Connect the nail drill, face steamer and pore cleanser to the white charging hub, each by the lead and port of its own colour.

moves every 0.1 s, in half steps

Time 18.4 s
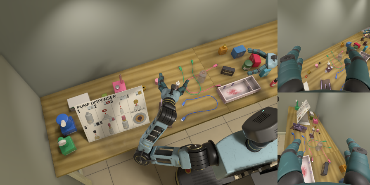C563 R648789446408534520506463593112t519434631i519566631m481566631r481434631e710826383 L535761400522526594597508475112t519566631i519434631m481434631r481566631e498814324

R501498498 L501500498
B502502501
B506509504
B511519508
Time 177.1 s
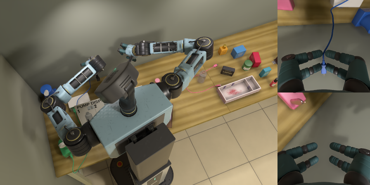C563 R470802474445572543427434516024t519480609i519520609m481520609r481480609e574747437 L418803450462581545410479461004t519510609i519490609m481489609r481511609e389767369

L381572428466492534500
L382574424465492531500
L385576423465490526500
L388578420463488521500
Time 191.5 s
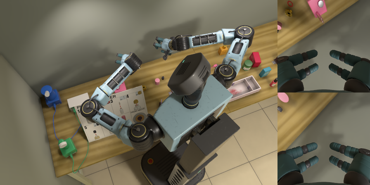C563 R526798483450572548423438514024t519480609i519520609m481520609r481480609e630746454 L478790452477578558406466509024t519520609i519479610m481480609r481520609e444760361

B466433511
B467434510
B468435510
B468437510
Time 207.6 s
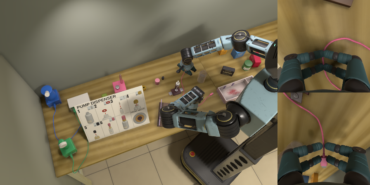C563 R572854475515598514430500572003t519490609i519510609m481513611r481487611e633768466 L572870410496600500491500600000t519505608i519494608m481494609r481506609e531779360

Lt500505500i500496500m500496499r500504499
Lt500509501i500492501m500492500r500509500
Lt500508501i500492501m500491501r500509501
L501498498m500494501
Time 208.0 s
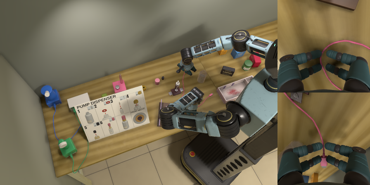C563 R572854475515598514430500572003t519490609i519510609m481513611r481487611e633768466 L571870409496600500491500600008t519513609i519488609m481488609r481512609e530778359

L501498498500502500500
Lm500498500r500502500
Li500499500
hold
L503498499t500505500i500495500m500495500r500505500
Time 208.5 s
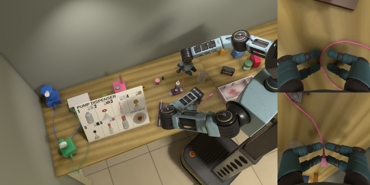C563 R572854475515598514430500572003t519490609i519510609m481513611r481487611e633768466 L571870409496600500492500600013t519515609i519485609m481485609r481515609e530778359

L503486499i500495500
L507472503500496500500
L523460516500486500500e502488520
L546454535500472500500
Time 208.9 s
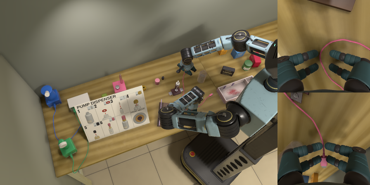C563 R572854475515598514430500572003t519490609i519510609m481513611r481487611e633768466 L572867409496600500490500599023t519520609i519481609m481480609r481520609e529777359

L572456555500456500500
L590462570500444500500
L604468579500438500500
L606472582500436500500
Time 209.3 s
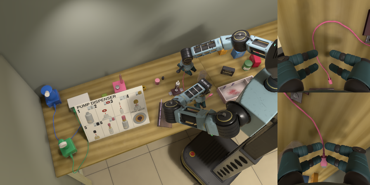C563 R572854475515598514430500572003t519490609i519510609m481513611r481487611e633768465 L584861419496600498464500593023t519520609i519480609m481480609r481520609e536780369

L602474578500440500500
L590478569500444500500
L571482552500456500500
L551486534502470501500
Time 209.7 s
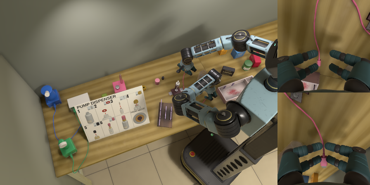C563 R572854476515598514430500572003t519490609i519510609m481513611r481487611e633768465 L599858431496600496437501578023t519520609i519480609m481480609r481520609e549784380

L529490519503482499500
hold
hold
L503500499
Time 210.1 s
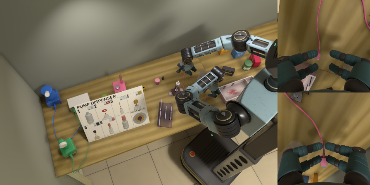C563 R572854476515598514430500572003t519490609i519510609m481513611r481487611e633768465 L602856434497600497431500573023t519520609i519480609m481480609r481520609e552784382

hold
hold
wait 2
L502508494500506500500
L504520491500510500500
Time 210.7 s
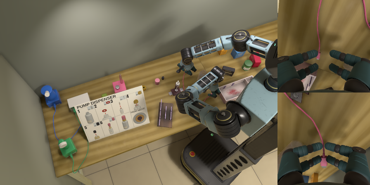C563 R572854476515598514430500572003t519490609i519510609m481513611r481487611e633768465 L603857433497600497432500573023t519520609i519480609m481480609r481520609e552785382

L508540486500518500500
L510556481500522500500
L510558481502520501500
L509550484502516501500
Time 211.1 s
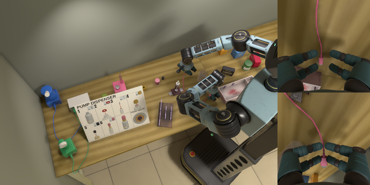C563 R572854476515598514430500572003t519490609i519510609m481513611r481487611e633768465 L604864431497600497439500580023t519520609i519480609m481480609r481520609e554787381

L504540491
L502530494
hold
L501510498
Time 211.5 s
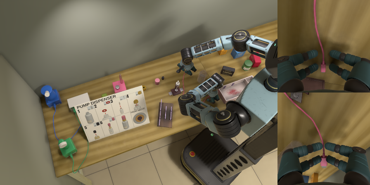C563 R572854476515598514430500572003t519490609i519510609m481513611r481487611e633768465 L604870430496600498443500582023t519520609i519480609m481480609r481520609e556788381

L501502498
hold
L501500498t500495500i500505500m500505500r500495500
hold
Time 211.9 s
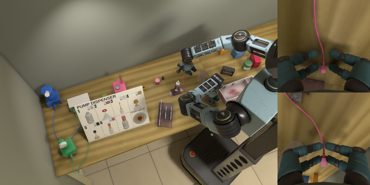C563 R572854476515598514430500572003t519490609i519510609m481513611r481487611e633768465 L604870430497600498443500582019t519518609i519482609m481482609r481518609e556789380

Lt500495500i500505500m500505500r500495500
Lt500495500i500505500m500505500r500495500
Lt500495500i500505500m500505500r500495500
Lt500495500i500505500m500505500r500495500
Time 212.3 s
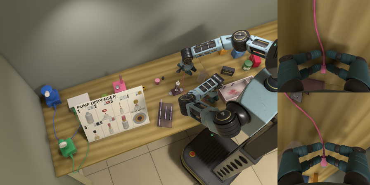C563 R572854476515598514430500572003t519490609i519510609m481513611r481487611e633768465 L604870430497600498443500582007t519511609i519488609m481487609r481513609e556789380

Lt500495500i500505500m500500501r500499500
Lt500495500i500505500m500499500r500501500
Lt500495500i500505500
Lt500499499i500501499m500501499r500499499
Lt500499498i500502498m500504498r500496498
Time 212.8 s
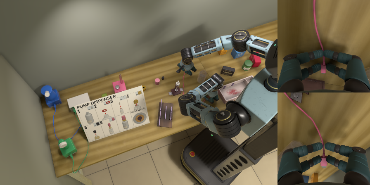C563 R572854476515598514430500572003t519490609i519510609m481513611r481487611e633768465 L604870430497600498443500582000t519506610i519493610m481487609r481513609e556789380

Lt500498497i500504496m500507497r500493497
Li500504497
hold
Lt500498499
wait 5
L502500501
hold
hold
L501500498
hold
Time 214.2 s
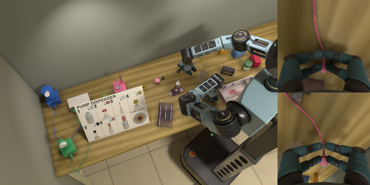C563 R572854476515598514430500572003t519490609i519510609m481513611r481487611e633768465 L604870431497600498443500582000t519506608i519493608m481488609r481512609e556789381

hold
L501494498
L501490498t500501500i500500499m500504499r500496499
L501482498t500503501i500498501m500503500r500497500
L501474498t500504501i500497501m500502500r500498500
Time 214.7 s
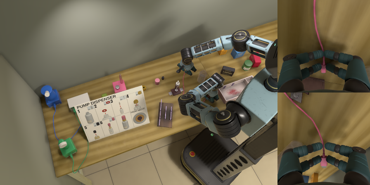C563 R572854476515598514430500572003t519490609i519510609m481513611r481487611e633768465 L604869431496600498443500582000t519508609i519492608m481488610r481512610e556788381

L501460498m500503499r500497499
L501450498
L499450497m500504498r500496498
L501458498m500505497r500495497
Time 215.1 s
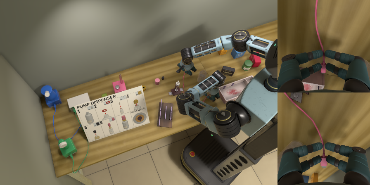C563 R572854476515598514430500572003t519490609i519510609m481513611r481487611e633768465 L604862430496600498443500582003t519510609i519491609m481488611r481512611e553786381

L501472498
Lm500506497r500494497
Lr500494496
Lm500506496
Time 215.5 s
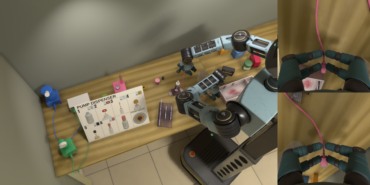C563 R572854476515598514430500572003t519490609i519510609m481513611r481487611e633768465 L604859431497600498443500582003t519510609i519490609m481488611r481512610e552785381

Lm500507496r500493496
hold
L501498498m500507495r500493495
R502488501503496499500 L496490498502500496500m500508495r500492495
R504472506505492498500 L490478498506500492500
R505444513510482496500 L477456497512500481500m500508494r500492494
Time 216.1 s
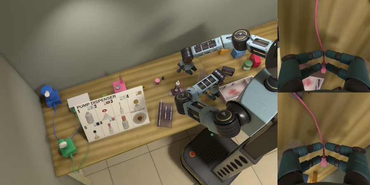C563 R572852476515598516428500570003t519490609i519510609m481513611r481487611e633767466 L604857431499600499443500582003t519510609i519490609m481488610r481512610e551785381

R506418522514470493500 L465432496520498474500
R507390529518460488500e511432531 L453406498526498463500m500509494r500491494
R511368535523452486500 L443386496531496457500m500509494r500491494
R515356537526448485500 L438372498532494455500e402454393
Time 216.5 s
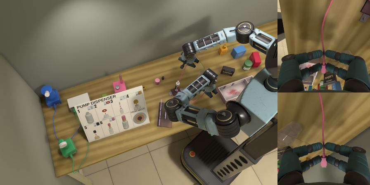C563 R573835481515595529415497553003t519490609i519510609m481513611r481487611e636758471 L597843431518597513441500581003t519510609i519490609m481489610r481512610e537781370

R519348532528446486500 L436364497533492458500m500510493r500490493e414450390
R527346524528444486500 L439362500531488463500e429448396
R537346516530442486500 L442362499527486466500
R547348502531440489500 L444360500523482471500r500489493
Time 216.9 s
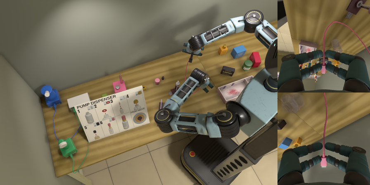C563 R577811486509588547403497524003t519490609i519510609m481513611r481487611e642743477 L587822431535588531436499577003t519510609i519490609m481489610r481511610e525773353

R554350490532440492500 L444360500521480476500m500511492r500489492
R561354480532438496500e587414520 L445360501519478480500
R566360473531438498500e599418513 L446360505519476482500r500489492
R565376475527440498500e605432509 L446362514516474483500m500512492
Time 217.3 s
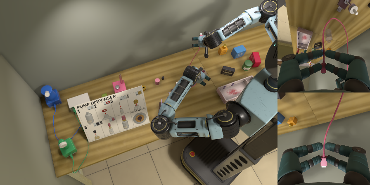C563 R585788484491578562401497489003t519490609i519510609m481513611r481487611e656730480 L579800432540580544427499569003t519510609i519490609m481489610r481511610e520766342

R561396480522444499500e606454506 L445366527515470485500r500488492
R547428492513452499500e595470501 L442374549512464488500m500512491r500488491
R533456499507462499500e578486500 L442386571510458491500
Re548496501 L444404591507452494500
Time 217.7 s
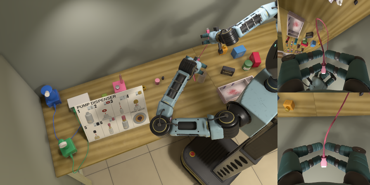C563 R592777482475574563407499464003t519490609i519510609m481513611r481487611e672724481 L569780440535575556415500553003t519510609i519490609m481489610r481511610e518759341

R508492501501488498500 L446418607504450495500m500513491r500487491
L446428616503446499500m500513490r500487490
L449434622503446499500
L450440624502444501500
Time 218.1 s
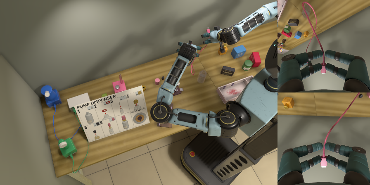C563 R592777482474574562408500461003t519490609i519510609m481513611r481487611e674724481 L560769458519574564404501528003t519510609i519490609m481489610r481511610e519754355

R503498497 L452442623502446501500m500514490r500486490
L458448615501450503500
L462454601501454503500m500514489r500486489
L472464577501464503500
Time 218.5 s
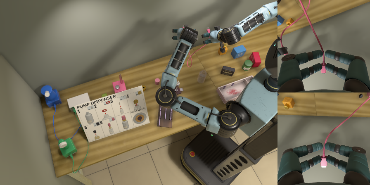C563 R593777483474574562408500461003t519490609i519510609m481513611r481487611e675724481 L553761476502574567400501502003t519510609i519490609m481489610r481511610e525748371

L480474552502474501500
L488486528m500515489r500485489
hold
Lm500515488r500485488
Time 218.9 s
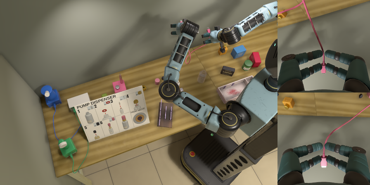C563 R593776482474574562408500461003t519490609i519510609m481513611r481487611e675724481 L551759482496574567400501494003t519510609i519490609m481489610r481511610e529745377

hold
hold
Lr500484488
Lm500516487r500484487
B503503502
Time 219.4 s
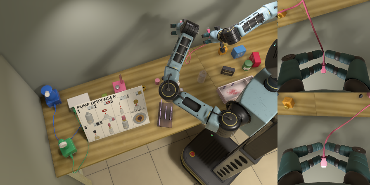C563 R593776483474574562408500461003t519490609i519510609m481513611r481487611e675724481 L551759482496574567400500493003t519510609i519490609m481489610r481511610e529745377

B508509505
B514516509
L491502496500500500500 B519523513
L489500495m500517486r500483486 B525530516
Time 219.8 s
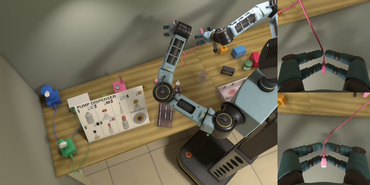C563 R580777481472574562409500459003t519490609i519510609m481513611r481487611e663724482 L538759479494574567400500490003t519510609i519490609m481489610r481511610e521745374

B530536519
L498498495 B534540522
B537544525
B540548527
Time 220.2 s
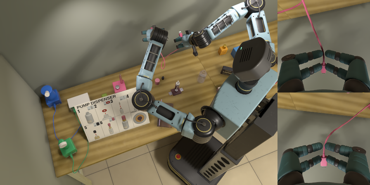C563 R553777477469574560411500453003t519490609i519510609m481513611r481487611e635724482 L511759472490574566401500485003t519510609i519490609m481489610r481511610e499745366

Lm500517485r500483485 B543552528
Lm500518485r500482485 B545555529
B546556531
B546557531
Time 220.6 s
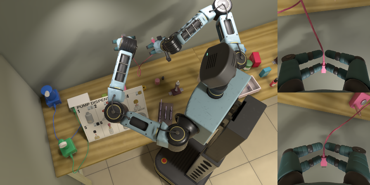C563 R509777466463574557416500445003t519490609i519510609m481513611r481487611e596724480 L468759457483574565403500475003t519510609i519490609m481489610r481511610e470745352

B546556531
Lm500518484r500482484 B545555530
B543553529
B541550527
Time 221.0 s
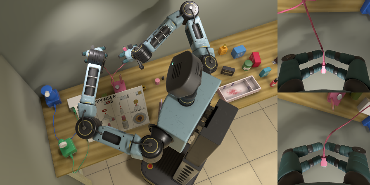C563 R472777452458574553421500438003t519490609i519510609m481513611r481487611e556724474 L431759440478574564406500467003t519510609i519490609m481489610r481511610e442745335

Lm500519484r500481484 B539546525
B535542523
Lr500481483 B531537521
Lm500519483 B526531518
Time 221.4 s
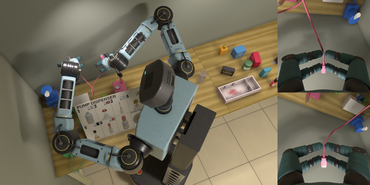C563 R443777440455574550426500433003t519490609i519510609m481513611r481487611e525724467 L404759425474574562408500461003t519510609i519490609m481489610r481511610e421745321

B521525514
B516519510
B511512506
Lr500481482
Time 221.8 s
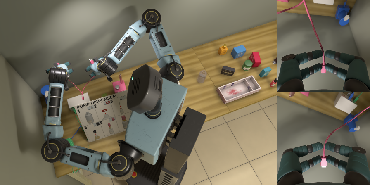C563 R432776434454574549427500431003t519490609i519510609m481513611r481487611e510723463 L393759418472574561409500458003t519510609i519490609m481489610r481511610e411745313

Lm500520482r500480482
hold
hold
hold
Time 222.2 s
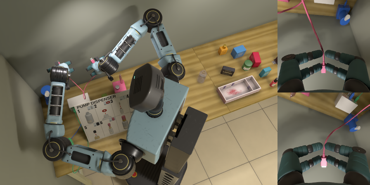C563 R434776435453574549427500431003t519490609i519510609m481513611r481487611e510724463 L395759419472574561409500459003t519510609i519490609m481489610r481511610e411745313

hold
Lr500480481
Lm500520481
hold
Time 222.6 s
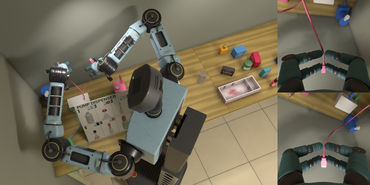C563 R433777435454574549427500431003t519490609i519510609m481513611r481487611e510724463 L394759419472574561409500459003t519510609i519490609m481489610r481511610e411745313

Lm500521481
Lr500479481
Lr500479480
Lm500521480
